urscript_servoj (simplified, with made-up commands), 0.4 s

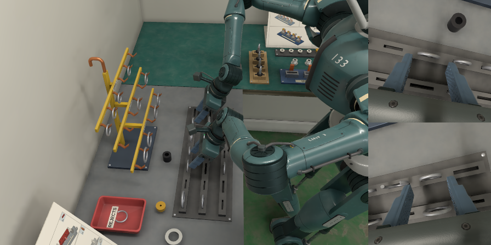R joints 95 30 -122 114 -132 64 -75, 473 -117 75, 49 -2 -87, -8 -100 -2, 51. L joints 91 27 -117 109 -132 63 -85, 487 81 73, 50 -4 -86, -7 -100 1, 51. Torso joints 412. Base. Camera 459 794 969, 5 -70 -72, -100 -4 -4
right: servoj([1.6616, 0.5305, -2.1294, 1.9895, -2.2961, 1.1191, -1.3135])
right: rq_move(137)
left: servoj([1.5821, 0.4786, -2.0354, 1.9065, -2.3083, 1.1022, -1.4836])
left: rq_move(137)
set_torso([0.412])
set_base([0.000, 0.000, 0.0000])

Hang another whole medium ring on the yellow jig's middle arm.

right: servoj([1.5710, 0.4902, -2.1502, 1.8387, -2.3477, 1.0353, -1.3403])
left: servoj([1.4999, 0.4302, -2.0555, 1.7539, -2.3518, 1.0186, -1.5128])
set_base([0.000, 0.000, 0.0001])
